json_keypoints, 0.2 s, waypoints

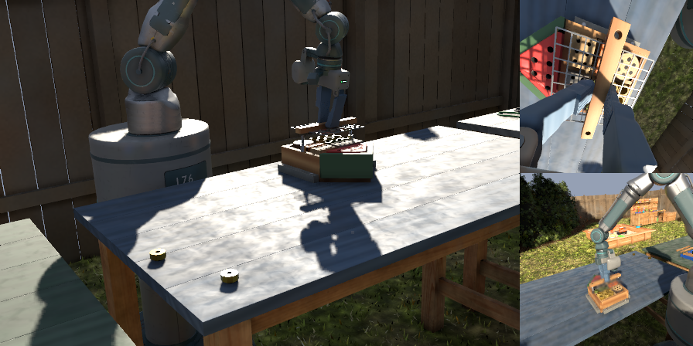R 424 275 892, -15 3 -99, -97 20 16, 21. Base. Camera 1367 -916 1191, -68 68 -28, 71 70 -5
{"arm": {"points": [442.1, 271.8, 1010.5, 443.5, 271.1, 888.7, 403.9, 279.4, 895.1]}, "base": [0.0, 0.0, 0.000]}

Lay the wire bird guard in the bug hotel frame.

{"arm": {"points": [441.7, 270.8, 1008.0, 433.2, 273.1, 887.9, 413.6, 277.4, 891.1]}, "base": [0.1, -0.1, 0.000]}
